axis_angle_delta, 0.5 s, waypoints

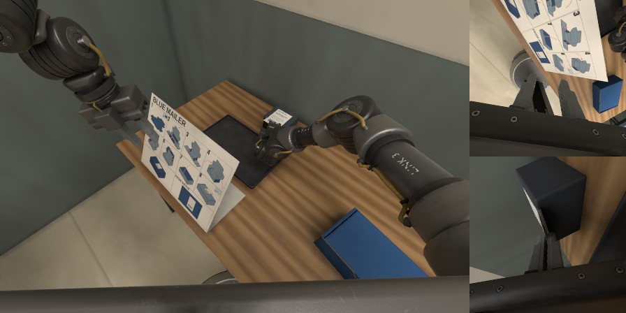R 741 -179 82, 93 -24 -27, -22 22 -95, 3. L 439 197 346, 1 -26 -97, 4 -97 26, 36. Base. Head -2 53. Camera 124 -2 694, 60 -2 -80, -3 -100 0

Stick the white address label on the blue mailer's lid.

right position: -0.8 1.0 3.1; rotation: 0.30 0.93 0.19 0.8; gripper: 0.0
left position: 0.0 0.0 0.0; rotation: 0.92 0.30 -0.27 0.2
base: 0.0 0.0 0.0
head: -0.4 0.0
